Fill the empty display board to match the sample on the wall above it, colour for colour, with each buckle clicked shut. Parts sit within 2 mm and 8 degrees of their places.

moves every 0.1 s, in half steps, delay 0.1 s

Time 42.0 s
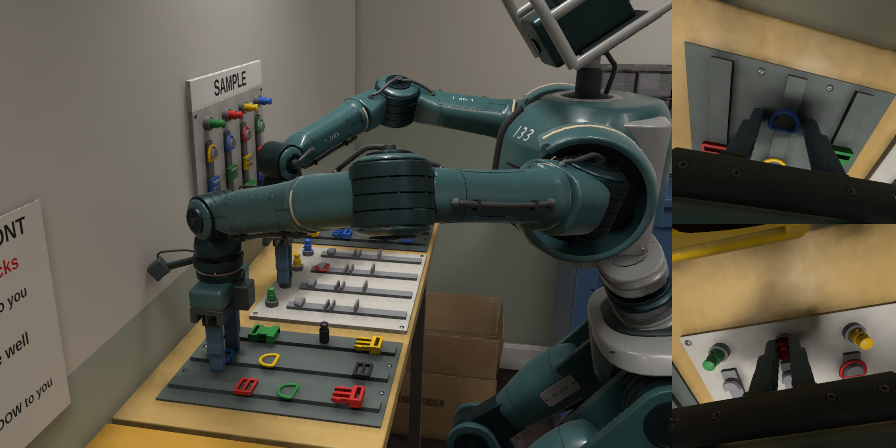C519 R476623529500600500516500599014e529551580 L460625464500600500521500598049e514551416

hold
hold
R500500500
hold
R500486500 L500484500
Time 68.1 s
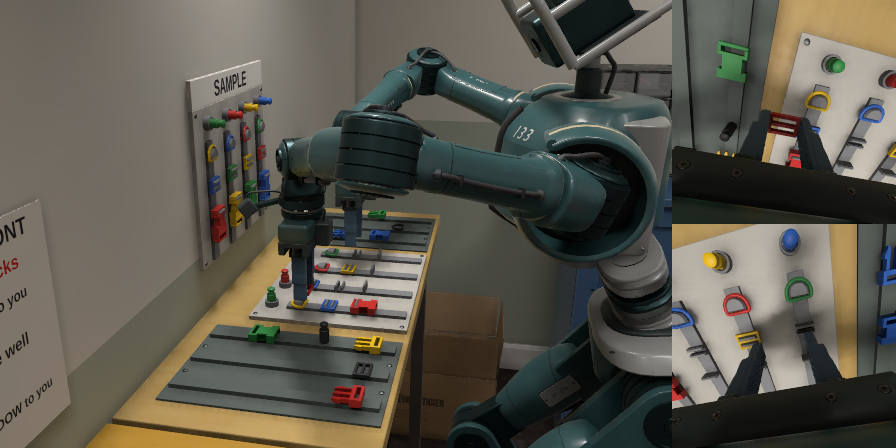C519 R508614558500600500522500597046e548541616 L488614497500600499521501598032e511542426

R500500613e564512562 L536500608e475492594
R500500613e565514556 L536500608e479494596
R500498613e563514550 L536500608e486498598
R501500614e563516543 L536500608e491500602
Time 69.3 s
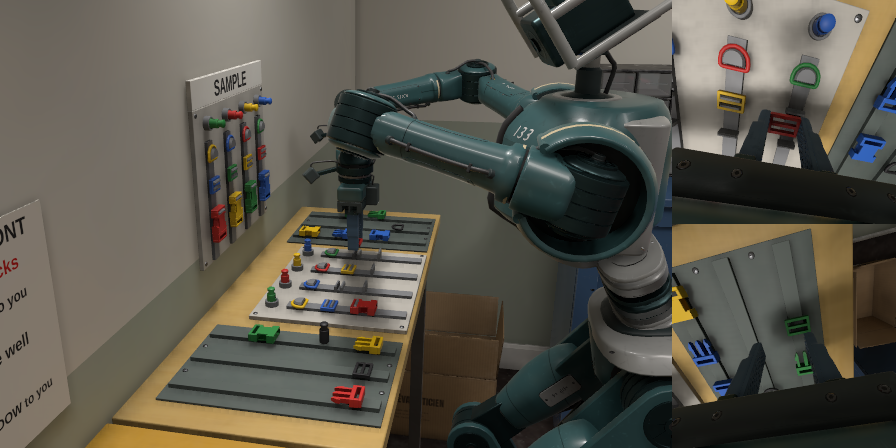C519 R509615626500600500522500597046e581550641 L509618560500600499521500598032e510545486

L502510509
R500500503 L498502501
hold
hold
R500524500 L500506500
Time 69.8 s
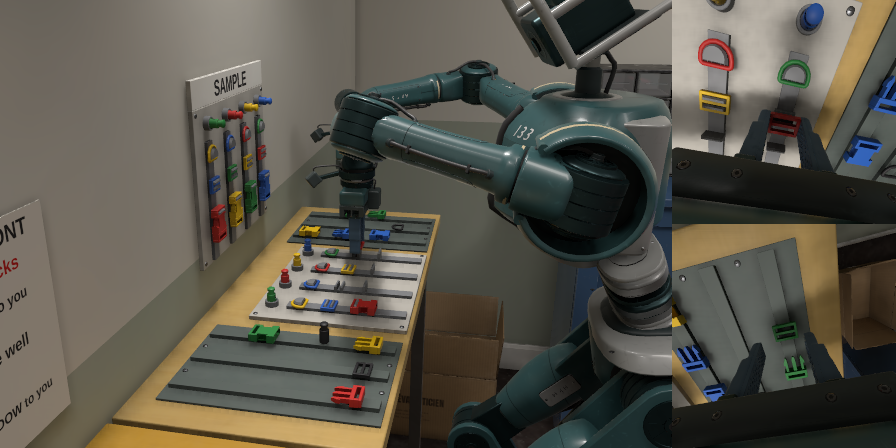C519 R509615629500600500522500597046e582551642 L510620562500600500521500598032e510547489

R500546503 L500510500
R500552503 L500514500500502500500
R501540502 L500514500
R500526500 L502514499
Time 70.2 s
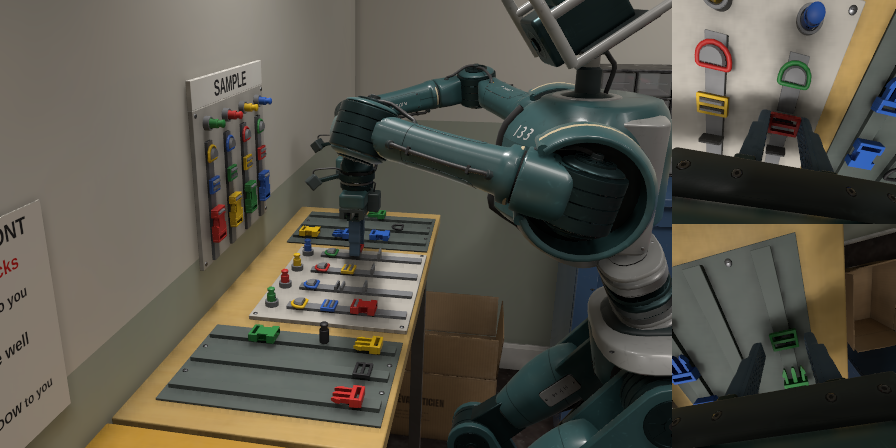C519 R509622629500600500522499597046e581553642 L510622562500600500522500598032e510548489

R500516500 L500512500
L500508500
hold
hold
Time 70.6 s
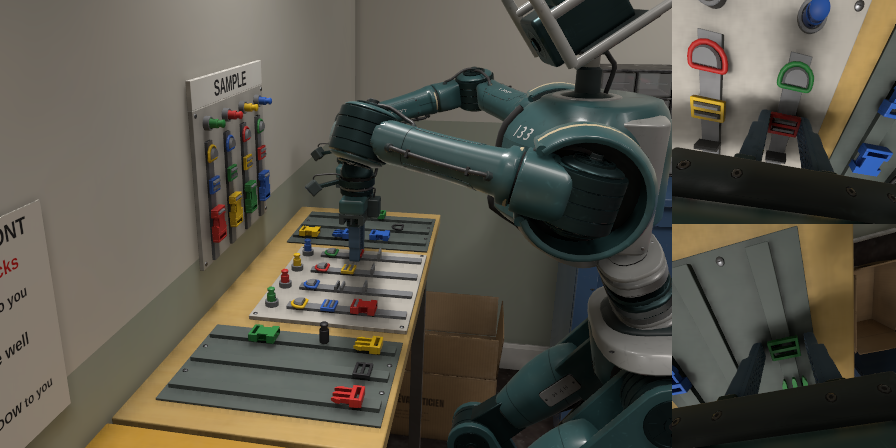C519 R509626629500600501522499597046e581554642 L510625562500600500522500598032e510550490

R500500500498500501475 L500500500500500500513
hold
hold
hold
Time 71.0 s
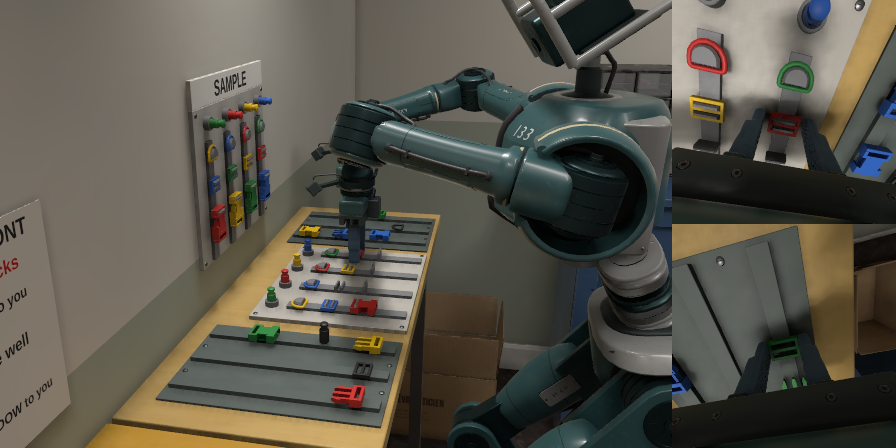C519 R509626629500600500522500597033e581554642 L510625562500600500522500598045e510550490

R500496500 L500496500
R500472500 L500472500
R499448496 L499450498
R497442470e495472494 L491448482
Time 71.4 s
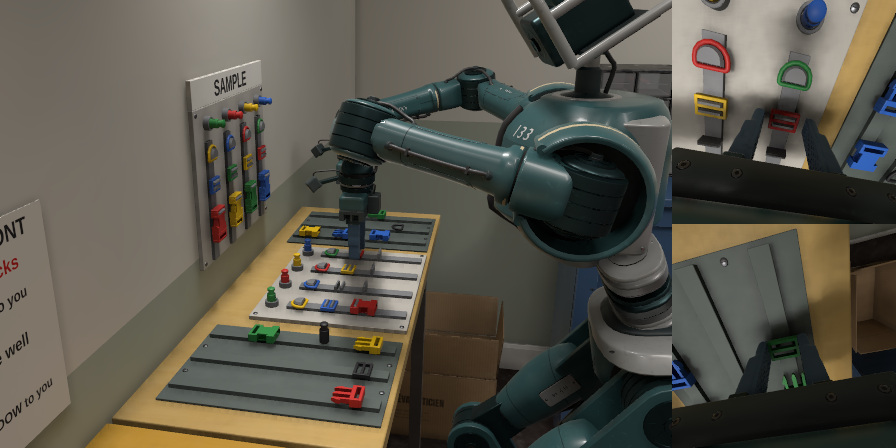C519 R509623629500600500522500597032e582554642 L510621562500600500522500598045e510549489

R496454438e486476491 L480464460500500500503
R494472409502500499500e468478484 L467478437
R494490392 L460488420
R493500385 L455496411
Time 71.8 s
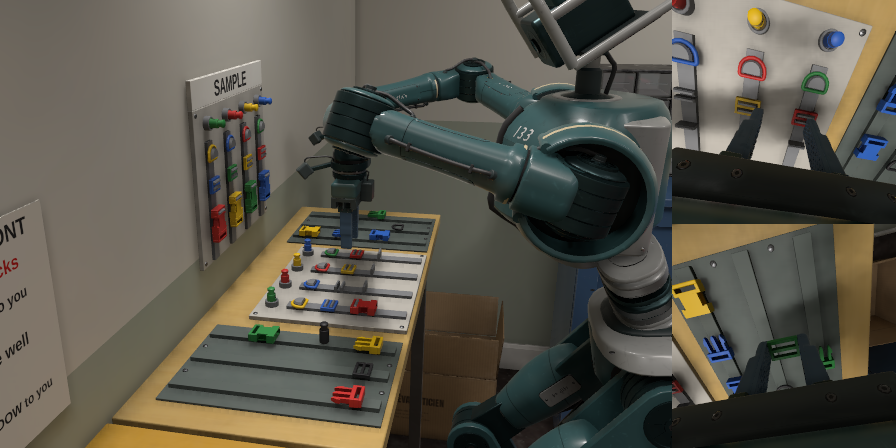C519 R508614615500600501523499597032e579549640 L505614552500600500522500598048e508544481

R492500383 L456500408499498498500
R492500383e441482465 L457500410e491492419
R492502383e437478457 L456500408
R492500383 L454500409
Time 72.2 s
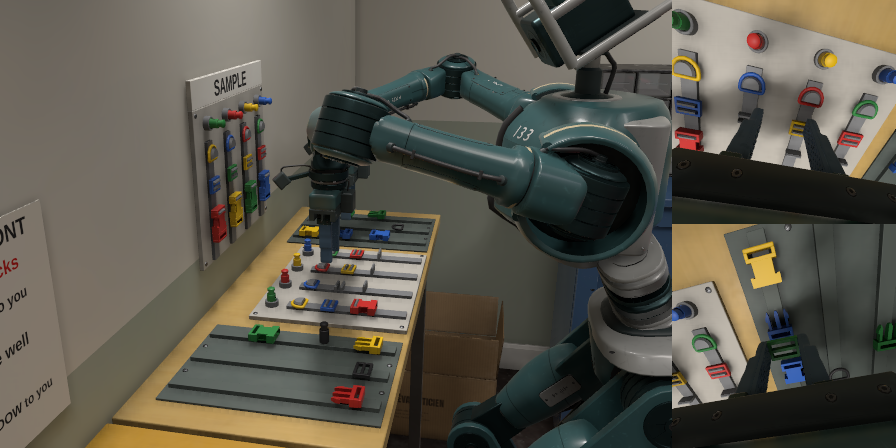C519 R506614590500600501523500597032e568546634 L496614533500600500521500598048e505542463

R492500383 L455500411
R493500385 L455500411
R493500385 L456500408
R490500384e436488425 L457500410e515502431
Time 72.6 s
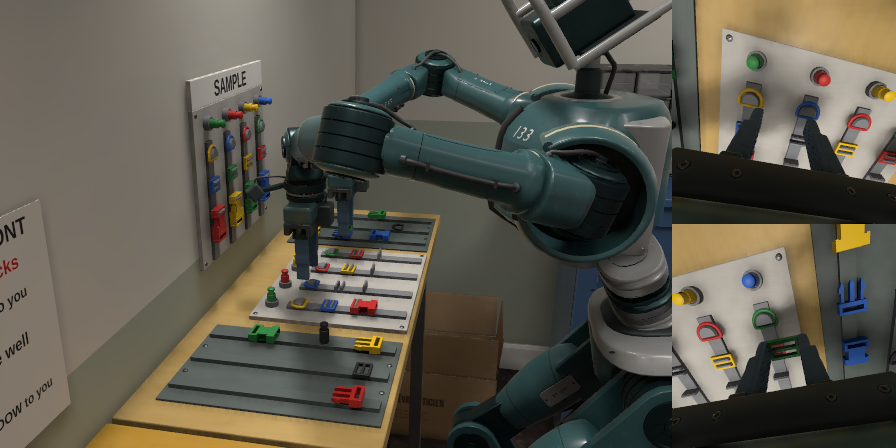C519 R504614566500600500523500597032e554543623 L486614514500600500521500598048e505543446

R492500383 L455500411e518500434
R492500383500500500500 L455500411
R492504386 L454500409
R492516396 L458502414
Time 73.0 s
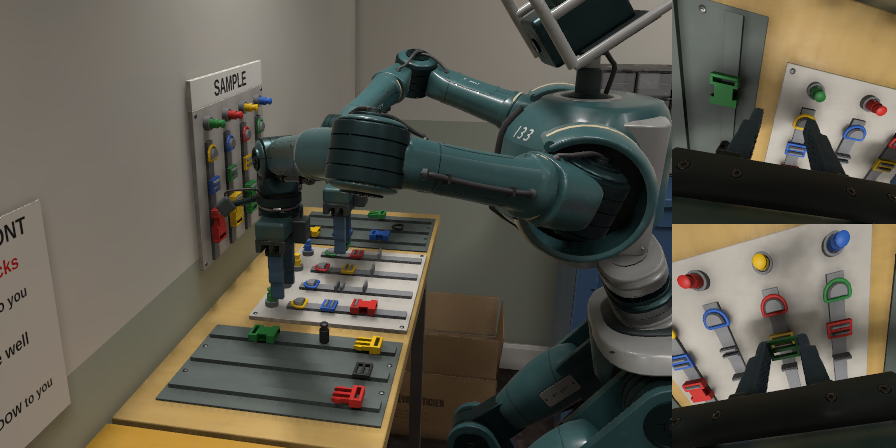C519 R502615542500600501523499597032e541541606 L477614496501600501521499598048e509544431

R494528409 L462504423498500501500
R496532435 L472504443
R497528460 L481504462
R497516482 L490502480
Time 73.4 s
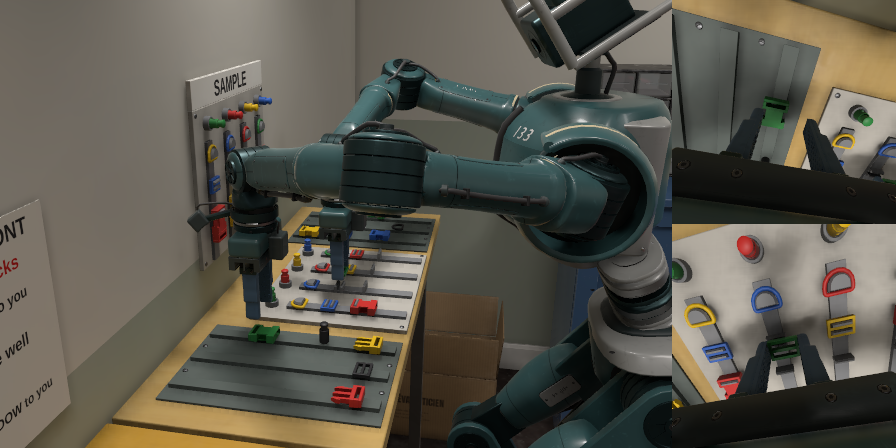C519 R501620525500600501523499597032e533545590 L470614481500600500521500598048e512546422

hold
hold
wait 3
L500500503
hold
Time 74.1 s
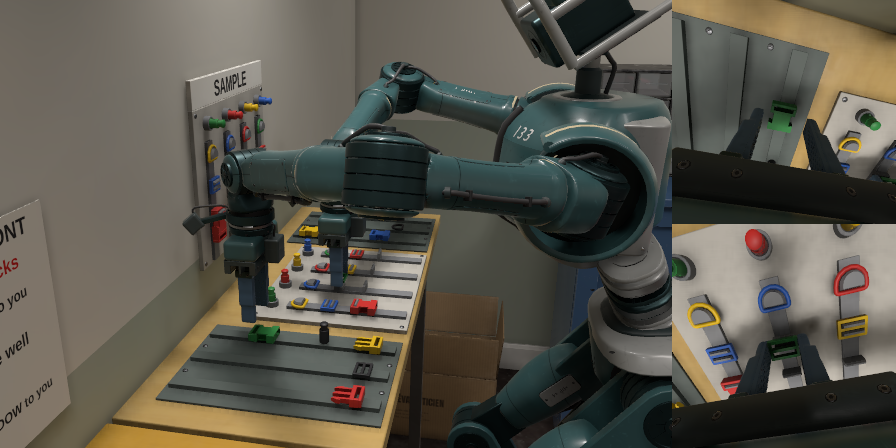C519 R501621523500600500522500597032e532546588 L469615480500600500521500598048e513547420

L501500502
hold
hold
R500506500 L500522497
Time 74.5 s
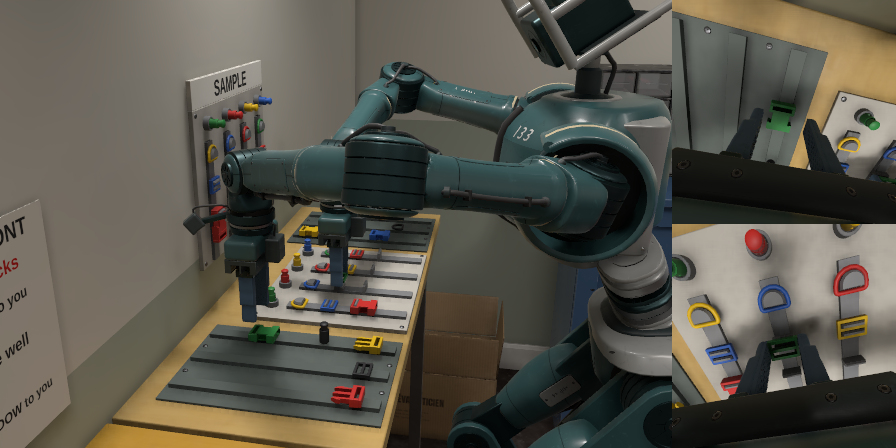C519 R501621523500600500522500597032e532546588 L470615480500600500521500598048e513547421

R500512500 L500544497e495512504
R500516500 L502548499
R500514500e499500496 L500536500
R500514500 L500524500
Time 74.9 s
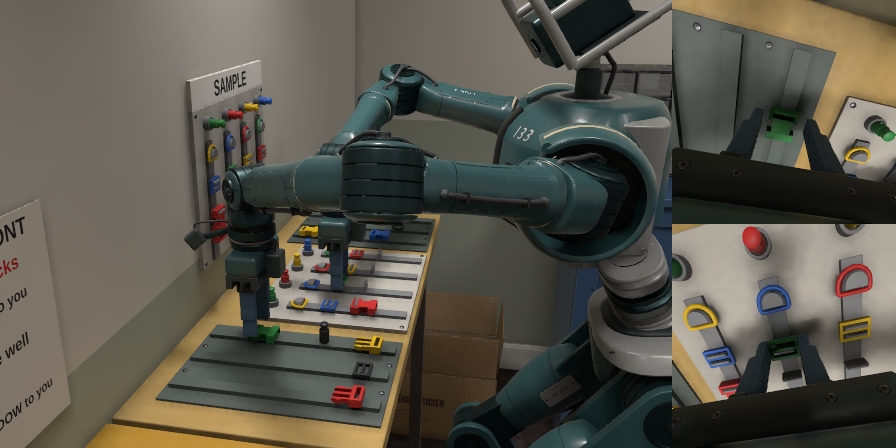C519 R501623523500600500522500597032e532547588 L470621480500600500521500598048e512549421

R500512500 L500514500
R500508500 L500506500
hold
hold
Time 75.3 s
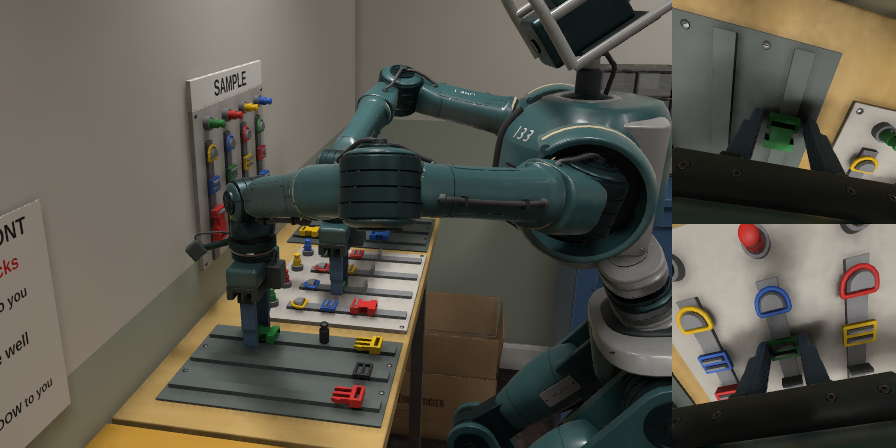C519 R501625523500600500522500597032e532547588 L470625480500600500521500598048e512550421

R500502500500500500513 L500500500500500500474
hold
hold
hold
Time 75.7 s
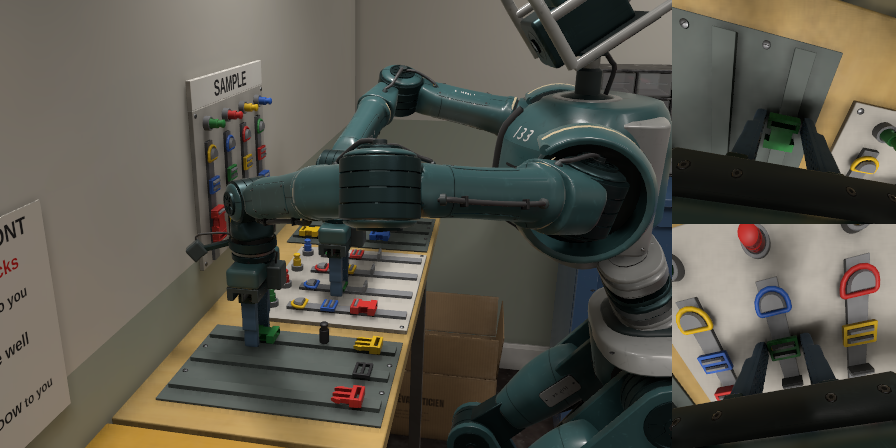C519 R501626523500600500522500597043e532547588 L470625480500600500521500598037e512550421

hold
hold
R500496500 L500494500
R500474500 L500472500
R500450503 L502450503
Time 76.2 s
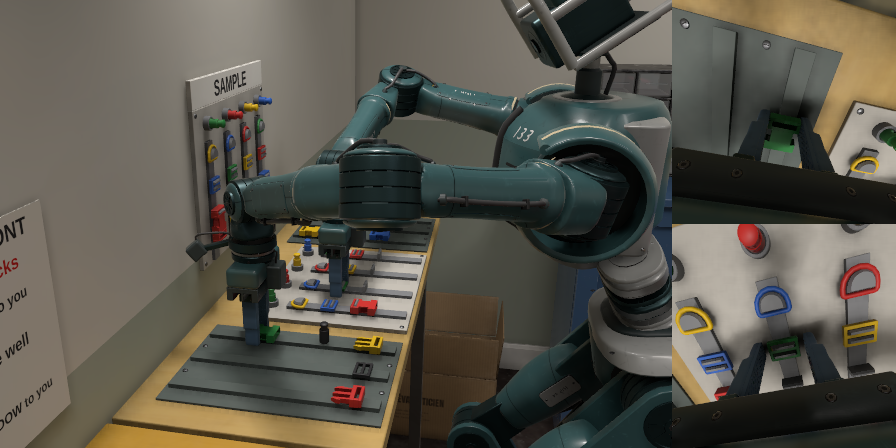C519 R501625523500600500522500597045e532547588 L470625480500600500521500598033e512550421

R496448521 L513448518
R489460546500500500503 L528460537
R481478574 L547478562
R475488594 L560488580e486478541
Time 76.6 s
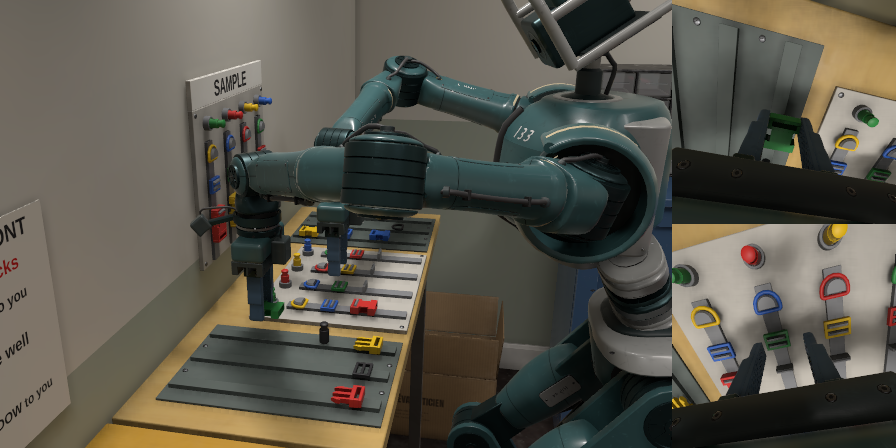C519 R500616528500600500522500597047e534543592 L472615483500600500521500598033e512546422

R473496603 L568496587e483478550
R474498605 L568498587e482482556
R472502606 L569500588e481490562
R474500605 L568500587502500499500e484488565
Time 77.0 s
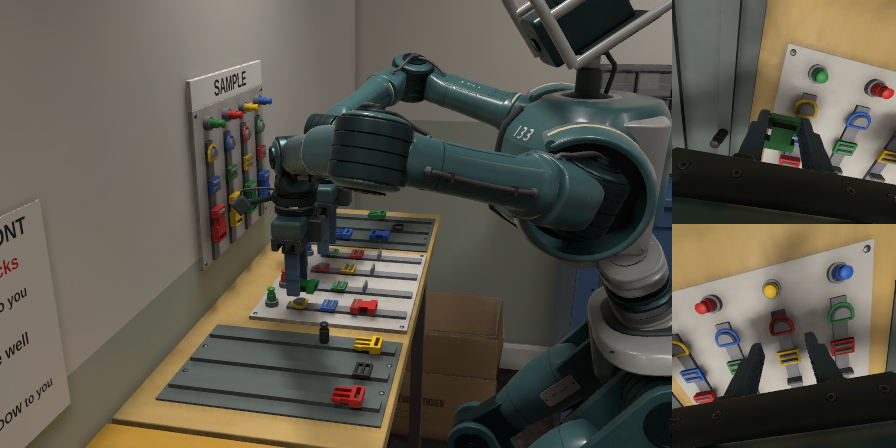C519 R495614548500600500522500597048e540543606 L486614500500600499521501598033e509542432

R472500606 L571500587e485490574
R474500605 L569500588e489488578
R474502605 L569500588
R474500605 L568500587
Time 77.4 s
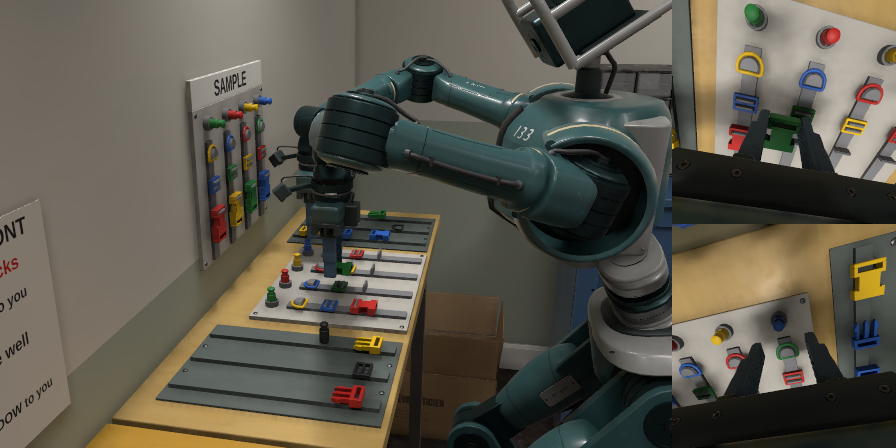C519 R489615571500600500522500597048e547545617 L500614519500600500521500598033e506540447

R475500599500498500500 L562510579
R475502589 L556520571
R482504566500500500500 L541524551
R488504544e502500503 L528520534
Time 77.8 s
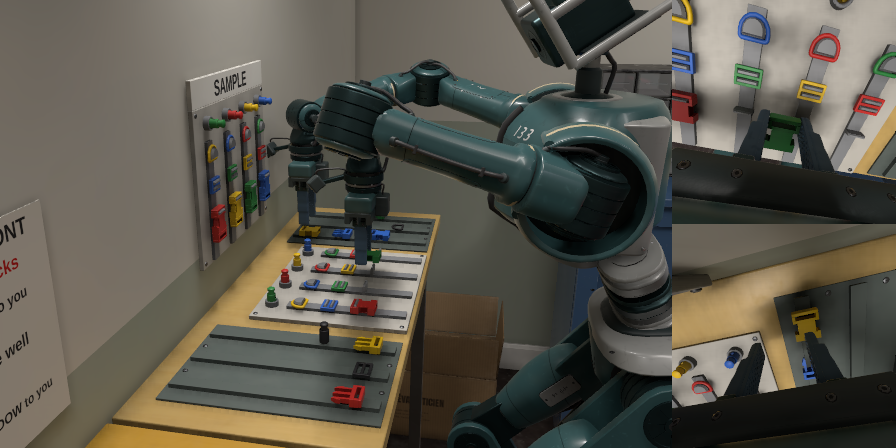C519 R484615591500600500522500598048e552548623 L513616535500600500521501598033e506540464

R494502522 L512512516
hold
hold
hold
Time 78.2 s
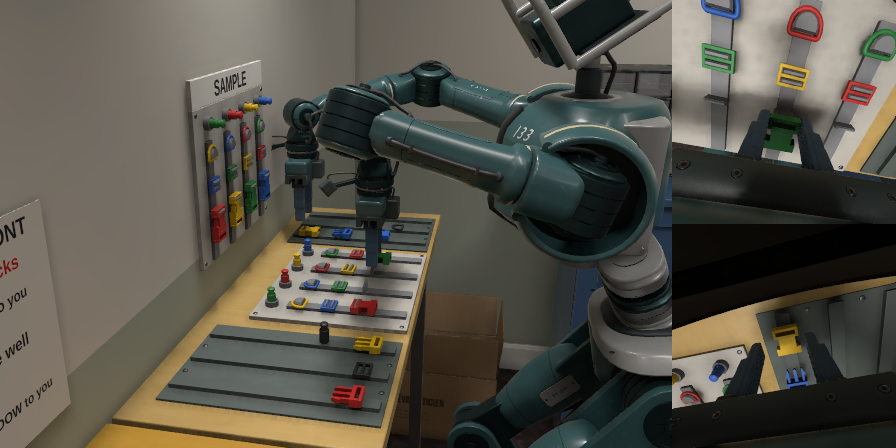C519 R483615598500600500522500598048e552549623 L517619540500600500521500598033e506542469

hold
R500522500 L502506499
R498542501 L502510499
R500548503 L502514499
R500536503 L500514500
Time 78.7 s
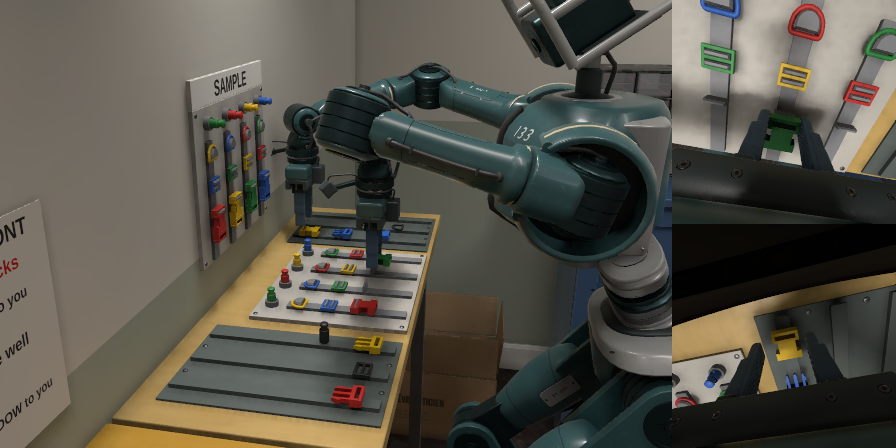C519 R482620598500600500522500598048e552550623 L517620540500600500521500598033e506542469

R500526500 L500514500e501500504
R500514500 L500514500
R500506500 L500512500
L500512500
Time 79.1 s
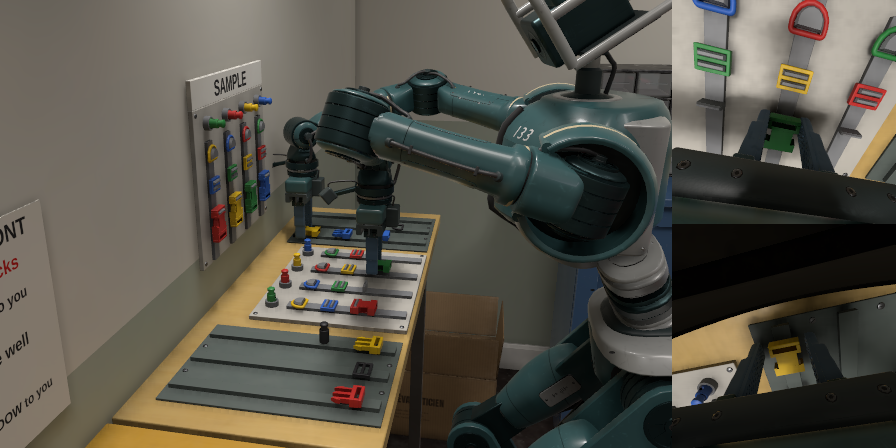C519 R482625598500600500522500598048e551553623 L517622540500600500521500598033e506543470

L500508500
hold
hold
R500500500500500500474 L500500500500500500513
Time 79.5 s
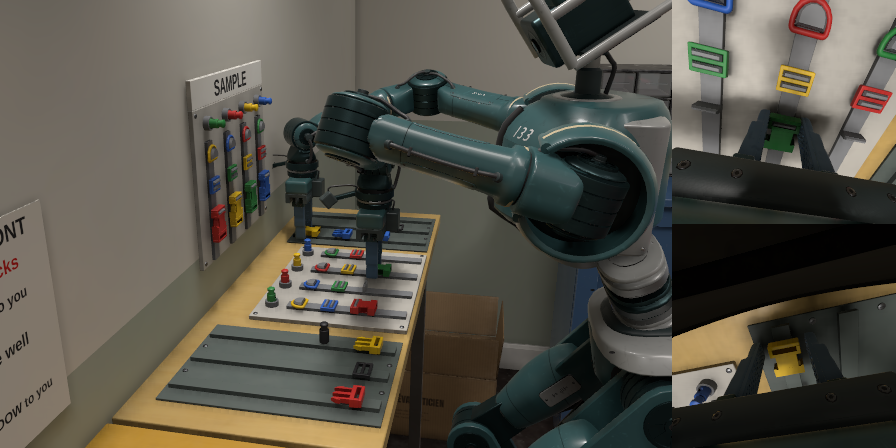C519 R482626598500600500522500598048e551553623 L517624540500600500521500598033e505544470

hold
hold
hold
hold
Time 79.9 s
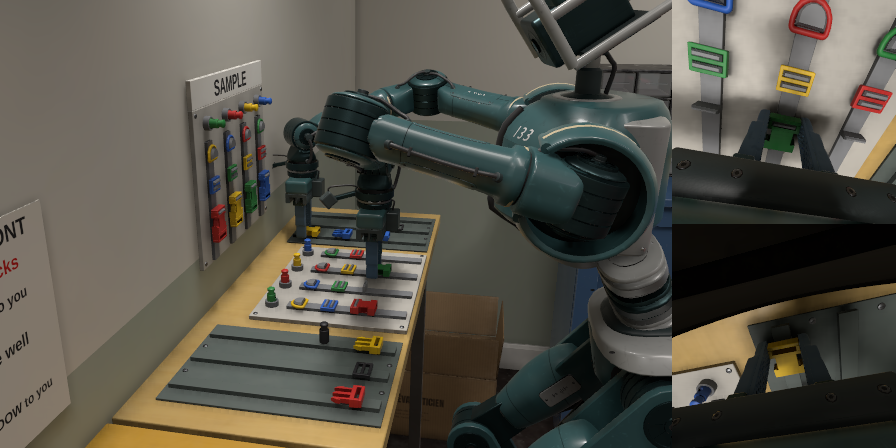C519 R482626598500600500522500598034e551553623 L517624540500600500521500598033e505544470

hold
hold
hold
R500496500 L500496500
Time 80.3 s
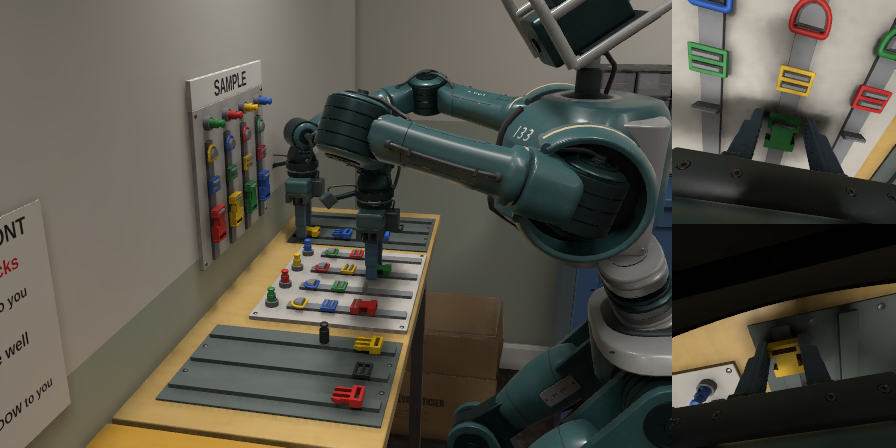C519 R482626598500600500522500598033e551553623 L517624540500600500521500598046e505544470

R500474500 L500474500
R502450496 L500450497
R507448482 L499448476
R515462464 L496464448
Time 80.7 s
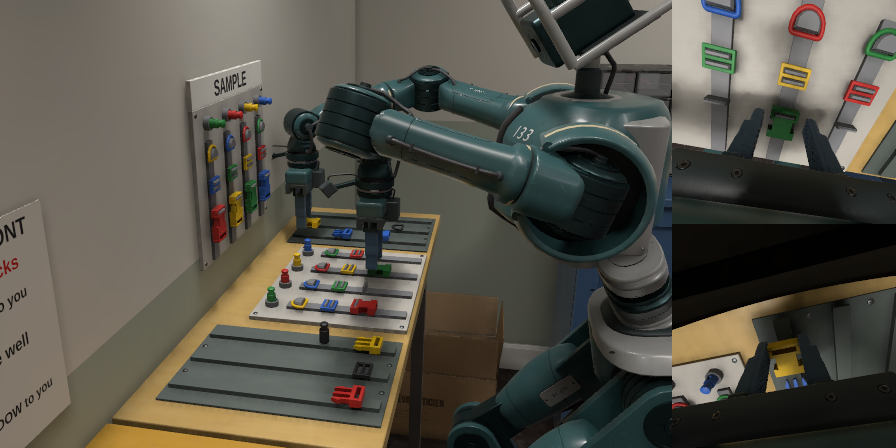C519 R483619597500600500522500598033e552551624 L517617539500600500521500598046e506541469

R523478440 L491482419
R529486423 L490490397e506486398
R533494415e490480483 L490496387e511490389
R533498415 L492500386e519498386
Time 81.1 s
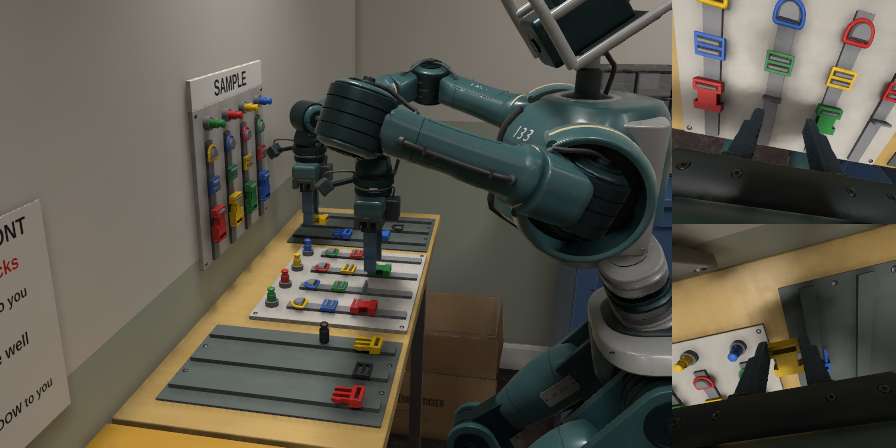C519 R488615584500600500522500598033e552547622 L515614521500600500521500598046e506537453

R535500413 L490500384499498498500e526506382
R535500416 L489500386e536510382
R533500415 L489500386e548514384
R533502415 L490500384e557522387
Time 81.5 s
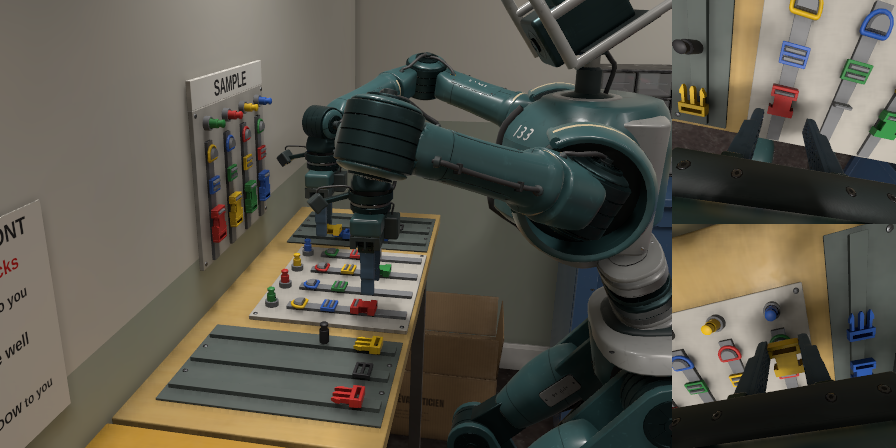C519 R495614566500600500522500598033e548544618 L513614497500600501521499598046e512538428

R533500415 L490500384498498501500e567530389
R533498415 L489500386e576534395
R533500415500502500500 L489502386e585542403
R535500416 L489500386
